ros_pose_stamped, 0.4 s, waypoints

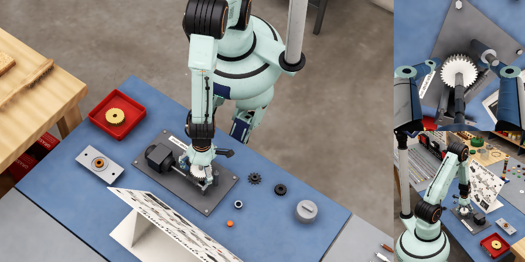R 345 163 47, 1 0 -100, 100 0 1, 80, tips 0 -48 146, 41 24 146, -42 24 146. Base. Camera 1095 720 1711, -43 -33 -84, -60 80 0
pose: {position: {x: 0.3451, y: 0.1626, z: 0.0468}, orientation: {x: 0.707, y: 0.708, z: 0.004, w: 0.002}}
gripper: {position: 0.0801}
thumb: {thumb_x: 0.0000, thumb_y: -0.0481, thumb_z: 0.1463}
index: {index_x: 0.0414, index_y: 0.0238, index_z: 0.1462}
middle: {middle_x: -0.0420, middle_y: 0.0239, middle_z: 0.1463}
base: {forward: 0.0000, left: 0.0000, turn_left: 0.000}

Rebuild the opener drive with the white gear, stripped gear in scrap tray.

pose: {position: {x: 0.3454, y: 0.1623, z: 0.1126}, orientation: {x: 0.707, y: 0.708, z: 0.004, w: 0.002}}
gripper: {position: 0.0804}
thumb: {thumb_x: 0.0000, thumb_y: -0.0487, thumb_z: 0.1463}
index: {index_x: 0.0422, index_y: 0.0243, index_z: 0.1462}
middle: {middle_x: -0.0419, middle_y: 0.0236, middle_z: 0.1463}
base: {forward: -0.0002, left: -0.0001, turn_left: 0.000}
